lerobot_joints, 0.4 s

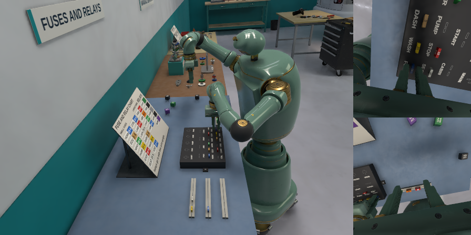R joints 140 32 -97 104 -94 117 -133, 443 -117 246, -3 1 -100, -26 -97 0, 48. L joints 91 40 -72 134 136 -129 33, 378 137 60, 0 -1 -100, 97 -26 0, 15. Torso joints 214. Base. Camera 724 1247 765, -11 -87 -48, -98 17 -8
{"right_j1.pos": 140.0, "right_j2.pos": 31.8, "right_j3.pos": -97.1, "right_j4.pos": 103.6, "right_j5.pos": -94.5, "right_j6.pos": 116.7, "right_j7.pos": -132.5, "right_grip.pos": 44, "left_j1.pos": 90.9, "left_j2.pos": 39.9, "left_j3.pos": -72.5, "left_j4.pos": 133.6, "left_j5.pos": 135.5, "left_j6.pos": -129.1, "left_j7.pos": 33.4, "left_grip.pos": 14, "t1.pos": 214.5, "forward.pos": 0.0, "left.pos": 0.0, "turn_left.pos": 0.0}

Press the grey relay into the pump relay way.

{"right_j1.pos": 137.6, "right_j2.pos": 33.9, "right_j3.pos": -99.1, "right_j4.pos": 100.0, "right_j5.pos": -95.7, "right_j6.pos": 116.6, "right_j7.pos": -120.4, "right_grip.pos": 44, "left_j1.pos": 97.9, "left_j2.pos": 45.7, "left_j3.pos": -69.3, "left_j4.pos": 134.6, "left_j5.pos": 146.4, "left_j6.pos": -131.0, "left_j7.pos": 31.7, "left_grip.pos": 14, "t1.pos": 213.5, "forward.pos": 0.0, "left.pos": 0.0, "turn_left.pos": 0.0}
